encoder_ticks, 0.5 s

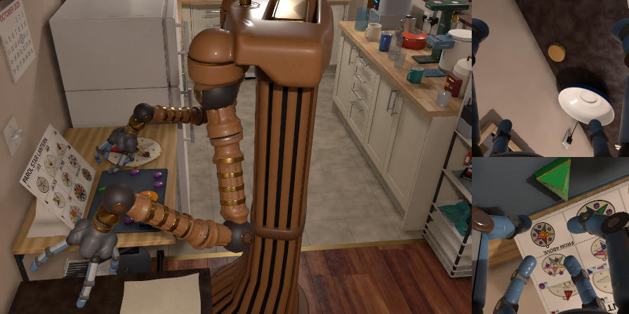R joints 70 26 -107 121 9 -78 10, 623 -63 122, 58 19 -80, 61 55 57, 72, tips 0 -48 179, 44 0 179, 0 44 179, -44 0 179. L joints -49 -23 101 132 41 -101 8, 413 627 246, 52 12 -85, -69 -53 -50, 195, tips 0 110 179, 110 0 179, 0 -110 179, -110 0 179. Torso joints 543. Base. Camera -168 1426 1192, 13 -83 -55, -99 -16 0
2847,2348,833,3429,2147,1159,2159,72,0,-48,179,44,0,179,0,44,179,-44,0,179,1485,1782,3199,3553,2510,898,2142,195,0,110,179,110,0,179,0,-110,179,-110,0,179,543,0,0,2048

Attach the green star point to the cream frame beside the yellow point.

2671,2246,1057,3368,2160,1036,2333,67,0,-45,179,40,0,178,0,41,178,-41,0,178,1484,1782,3198,3554,2509,897,2143,195,0,110,179,110,0,179,0,-110,179,-110,0,179,543,0,0,2048
